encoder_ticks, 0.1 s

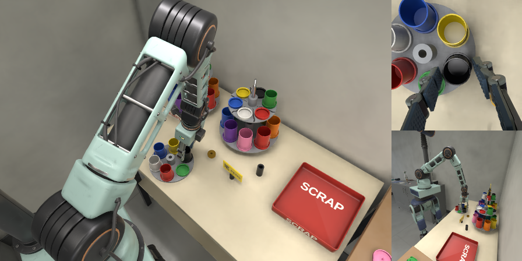R joints -18 55 15 110 -1 16 -85, 384 279 59, -9 19 -98, 92 39 -1, 53. Torso joints 445. Base. Camera 114 -249 905, 33 53 -78, 81 -58 -6
1843,2668,2220,3304,2035,2225,1085,53,445,0,0,2048

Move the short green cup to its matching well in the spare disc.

1845,2656,2223,3309,2035,2232,1087,53,445,0,0,2048
